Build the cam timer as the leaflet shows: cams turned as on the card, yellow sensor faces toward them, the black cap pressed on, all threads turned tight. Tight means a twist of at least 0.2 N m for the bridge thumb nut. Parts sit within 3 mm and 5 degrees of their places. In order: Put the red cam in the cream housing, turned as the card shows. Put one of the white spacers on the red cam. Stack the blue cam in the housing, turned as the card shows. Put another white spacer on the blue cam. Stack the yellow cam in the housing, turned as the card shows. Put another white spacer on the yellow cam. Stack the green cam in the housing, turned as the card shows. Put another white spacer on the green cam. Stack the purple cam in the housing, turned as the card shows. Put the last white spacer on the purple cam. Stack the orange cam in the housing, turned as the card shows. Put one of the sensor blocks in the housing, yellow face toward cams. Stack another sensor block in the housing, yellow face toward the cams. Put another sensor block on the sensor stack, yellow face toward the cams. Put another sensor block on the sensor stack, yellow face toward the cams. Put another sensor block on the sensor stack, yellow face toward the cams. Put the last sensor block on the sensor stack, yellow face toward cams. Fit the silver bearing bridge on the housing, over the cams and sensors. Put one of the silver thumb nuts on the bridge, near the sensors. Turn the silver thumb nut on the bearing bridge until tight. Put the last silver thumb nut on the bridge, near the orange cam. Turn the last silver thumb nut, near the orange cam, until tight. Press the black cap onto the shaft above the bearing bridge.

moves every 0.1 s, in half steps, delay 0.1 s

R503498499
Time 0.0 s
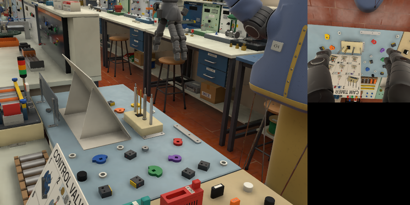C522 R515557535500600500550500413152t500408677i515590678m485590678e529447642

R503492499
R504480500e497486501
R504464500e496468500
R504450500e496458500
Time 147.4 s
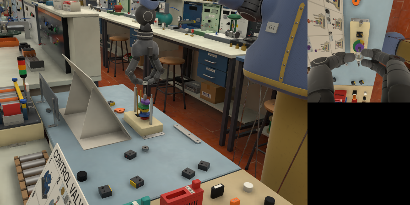C522 R493591533500600500588500548014t500480659i515515660m485517661e491461632

R504498500
hold
hold
R504504500
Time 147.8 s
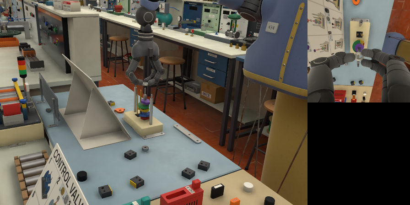C522 R493592533500600500587500549014t500480659i515515660m485517661e491462632

R506510500
R506512500
R503508499
R503506499
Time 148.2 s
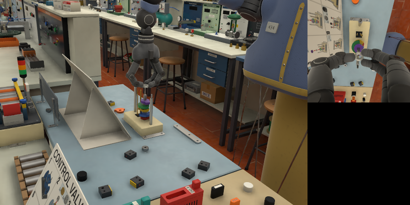C522 R494594533500600500587500549014t500480659i515515660m485517661e490463632

R503508499
R504516500
R504522500
R503522499
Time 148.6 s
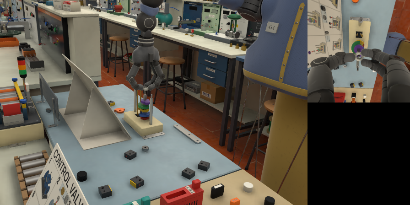C522 R494597533500600500587500549014t500480659i515515660m485517661e489465631

R503518499e495510496
R503512499
R502508501
R502508501
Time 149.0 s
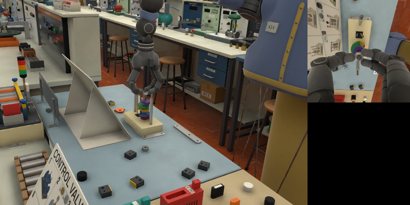C522 R494601533500600500587500549014t500480659i515515660m485517661e488467630

R502510501
R504516500
R504518500
R503516499
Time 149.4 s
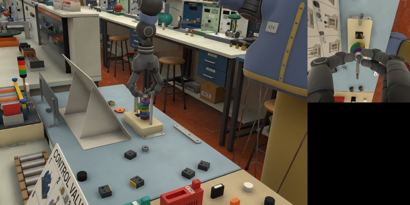C522 R494605533500600500587500549013t500480659i515515660m485516660e488469629

R503514499
R503510499
R503504499
hold
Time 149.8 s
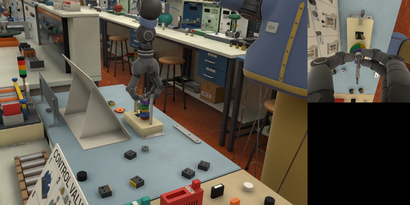C522 R494608533500600500587500549014t500479659i515515660m485516660e487472628

hold
Rt500502499i500499499m500498498
Rt500501500i500499500m500499500
Rt500498500i500502500m500502500
Rt500497500i500503500m500503500
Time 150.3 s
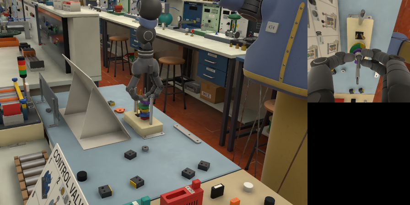C522 R493608533500600500587500549014t500479659i515515660m485517660e487472628

Rt500496500i500505500m500504500
Rt500492500i500510500m500509500
Rt500483501i500517500m500519500
Rt500480503i500515501m500520500
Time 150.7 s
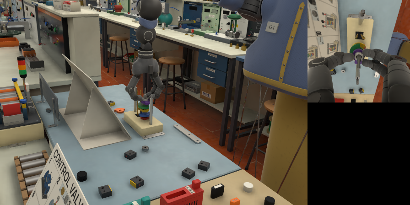C522 R494608533500600500587500549022t500475659i515520660m485521660e487472628

Rt500490501m500512501
Rt500499500m500503501
Rt500504499m500498501
hold
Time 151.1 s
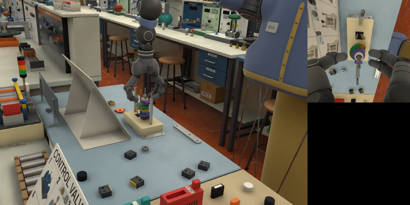C522 R493608533500600500587500549054t500459660i515534661m485538661e487472628

R504490500t500502500
R504476500
R503454499e510474512
R502434501e516462515
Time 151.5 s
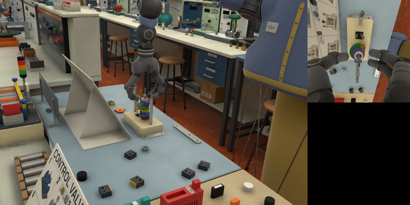C522 R494606533500600500587500549049t500463660i515535661m485536661e487471629

R500424506500496500500
R495430518500490500500
R487450536502482501500
R477472555502474501500
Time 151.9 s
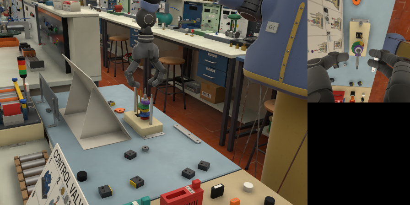C522 R493592535500600499585501552049t500463660i515535661m485536661e491462635

R464488572501464498500e517500575
R451498584501456498500e516512581
R444510579500452500500e506544581
R445528567502450501500e497554563
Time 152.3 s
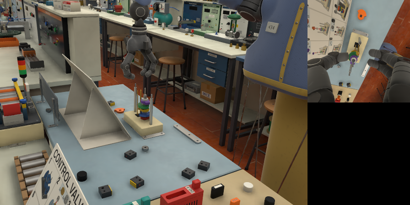C522 R485589550500600500569500572049t500463660i515535661m485536661e495462650

R448550553502446501500e495546536
R451572544501442503500e491546522
R459588540501438503500e484570524
R467594541499438502500e486576527
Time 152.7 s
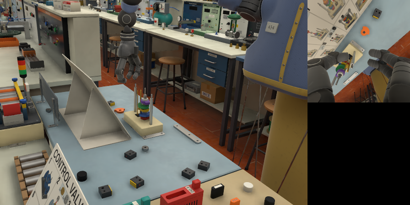C522 R473599563501600500534500594049t500463660i515535661m485536661e494472660

R472590541499442502500e489574528
R478584536499448502500e491580529
R483574528499458502500e493582525
R488564519499472502500e495568519
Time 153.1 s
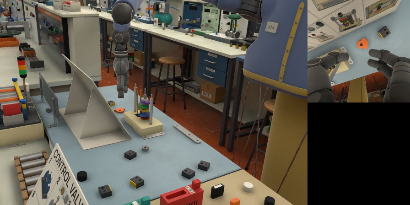C522 R465619571501600500491500600049t500463660i515535661m485536661e491488666

R494550511499484502500
R499534504499492502500
R503518499
R504508500
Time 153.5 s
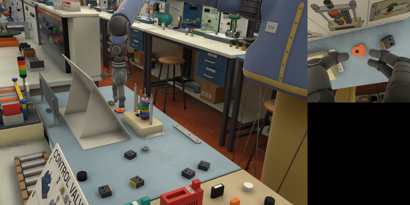C522 R463631574501600500476500597049t500463660i515535661m485536661e490498667

hold
hold
hold
R503502499
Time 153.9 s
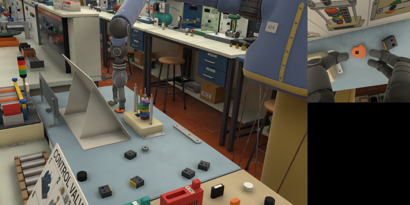C522 R463632574500600500476500597049t500463660i515535661m485536661e490498667

R501508498
R501514498500502500500
R503518499
R503518499
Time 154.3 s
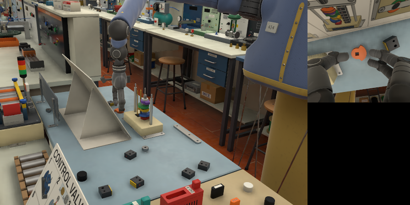C522 R463635574500600500477500597049t500463660i515535661m485536661e490500667

R503516499e497526501
R502510501e500530506
R502506501e501526509
Re500518504
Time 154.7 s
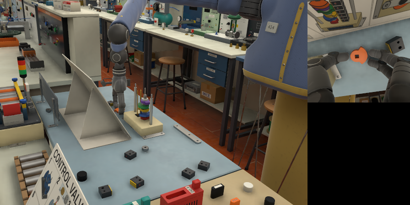C522 R463639574500600500477500597049t500463660i515535661m485536661e489504667

R503498499
hold
hold
Rt500504499i500496499m500496499
Rt500505499i500495499m500495499
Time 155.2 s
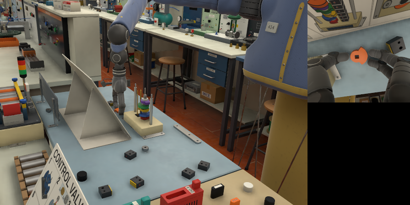C522 R463639574500600500477500597049t500463660i515535661m485535661e489506667

hold
Ri500495500m500495500
Ri500499500m500494500
Rt500503499m500499499
Rt500507498i500497499m500498498
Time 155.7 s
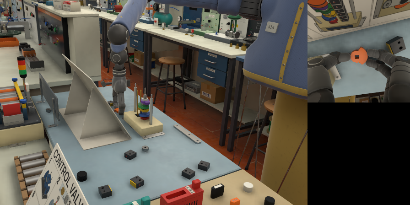C522 R463639574500600500477500597040t500467659i515530660m485530661e489506667

Rt500509497i500495498m500496498
R503494499t500507497i500496498m500496498
R503482499t500506498i500495498m500495498
R503464497500504500500
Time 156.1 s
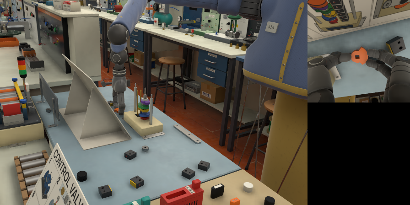C522 R463639574500600500477500597038t500469659i515530660m485531660e489505667

R504442489500512500500
R508424479502520501500
R510406468502532501500t500507497i500494498m500494498e500460489
R509396459500544500500e499456480
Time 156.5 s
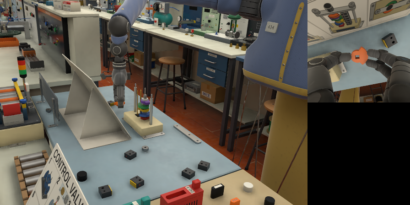C522 R463628572500600500485500599038t500469659i515530660m485530660e490501668

R509390454500550500500t500508497i500493498m500493498
R511390453503554499500
R514392452503556499500
R521398450501556498500e497452463
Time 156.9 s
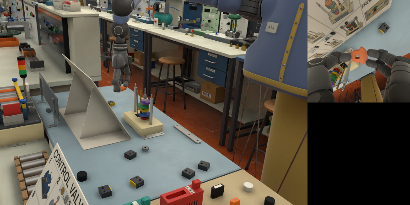C522 R465606563499600500522500598038t500470659i515530660m485530660e490492664

R533416448500556500500e503428458
R547438445500554500500e507410447
R566464439501554498500e508414439
R577484437501554498500e500448438
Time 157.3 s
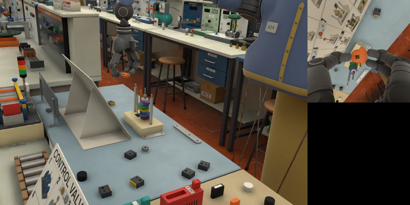C522 R472588552499600500560501580038t500470659i515530660m485530660e491476655

R578498440500552500500e492486443
R573506444500546500500e487504450
R563510453501538498500e486510458
R548510463499530497500e489512468
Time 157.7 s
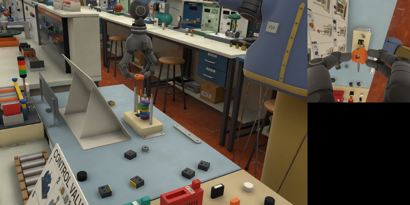C522 R486587541499600500584501555038t500470659i515530660m485530660e490469642

R531514475498518499500
R517516489500508500500
R510510497500504500500
hold
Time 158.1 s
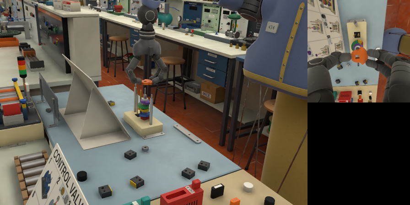C522 R494590534500600500592500538038t500470659i515530660m485530660e488470635

hold
hold
R500502496
R498508493500502500500
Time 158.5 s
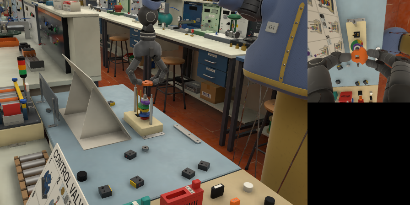C522 R495591534500600500593500537038t500470659i515530660m485530660e488471635

R500510496
R503508499500502500500
R504506500
R504508500
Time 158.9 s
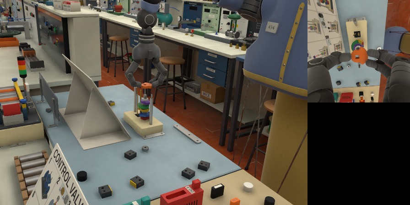C522 R494594533500600500593500536038t500470659i515530660m485530660e487472634

R504516500
R502522501
R502520501
R503518499
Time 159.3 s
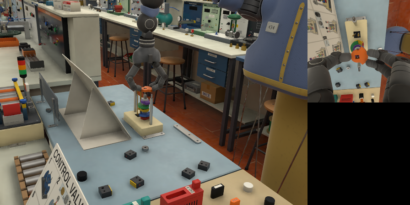C522 R494598533500600500593500536038t500470659i515530660m485530660e486475634

R503514499
R503510499
R504508500
R504508500
